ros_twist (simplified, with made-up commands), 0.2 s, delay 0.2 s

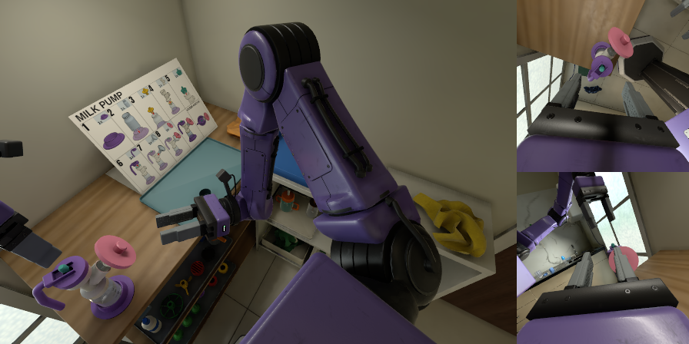R 396 -90 968, 32 92 24, 93 -27 -23, 40. L 470 81 1045, 0 -1 -100, -92 -40 0, 75. Base. Camera 103 -56 1402, 45 -47 -76, -72 -69 0

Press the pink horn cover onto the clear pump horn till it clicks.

right_twist: {linear: {x: 0.000, y: 0.000, z: 0.000}, angular: {x: 0.00, y: 0.00, z: 0.00}}
right_gripper: {position: 0.040}
left_twist: {linear: {x: 0.000, y: 0.000, z: 0.000}, angular: {x: 0.00, y: 0.00, z: 0.00}}
left_gripper: {position: 0.075}
cmd_vel: {linear: {x: 0.000, y: 0.000}, angular: {z: 0.00}}
